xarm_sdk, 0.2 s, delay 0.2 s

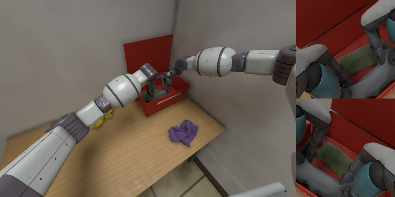R 748 -291 969, -22 4 -97, 89 41 -18, 0, tips 17 46 152, 29 63 155, 7 67 153. L 715 -171 969, -17 -15 -97, -98 -11 19, 0, tips 22 -46 153, 32 -63 155, 6 -63 152. Base. Head -12 45. Camera 116 -18 1545, 69 -15 -71, -21 -98 0
right.set_servo_cartesian([747.9, -291.2, 968.6, -169.4, -7.4, 113.3])
right.set_gripper_position(0)
right.move_thumb(17.3, 46.2, 152.4)
right.move_index(28.7, 62.5, 154.8)
right.move_middle(6.6, 67.0, 152.5)
left.set_servo_cartesian([715.0, -171.2, 969.4, 169.2, -7.4, -82.1])
left.set_gripper_position(0)
left.move_thumb(21.9, -45.7, 153.0)
left.move_index(31.7, -63.2, 155.2)
left.move_middle(6.5, -63.0, 152.0)
base.move(0.0, 0.0, 0.0)
head.move(-12.1, 45.0)

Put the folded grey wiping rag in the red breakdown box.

right.set_servo_cartesian([748.0, -291.3, 964.0, -169.5, -7.6, 113.3])
right.move_thumb(25.0, 73.4, 141.9)
right.move_index(28.7, 41.0, 145.2)
right.move_middle(6.2, 61.5, 150.2)
left.set_servo_cartesian([714.2, -168.8, 962.8, 169.3, -7.4, -82.1])
left.move_thumb(24.7, -74.2, 140.7)
left.move_index(28.0, -40.7, 144.8)
left.move_middle(6.6, -59.3, 150.1)
base.move(0.1, 0.0, 0.0)
